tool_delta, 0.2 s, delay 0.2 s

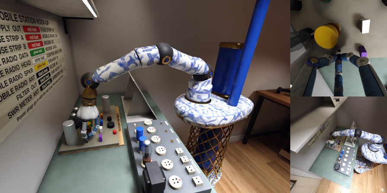R -256 433 536, -13 98 -16, 89 5 -45, 10, tips 0 -13 146, 12 6 146, -11 6 146. Base. Camera 497, 1 40 92, 100 -3 0

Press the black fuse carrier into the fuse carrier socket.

R525545450504503525497t500520488i475486481m524486481 B500500500
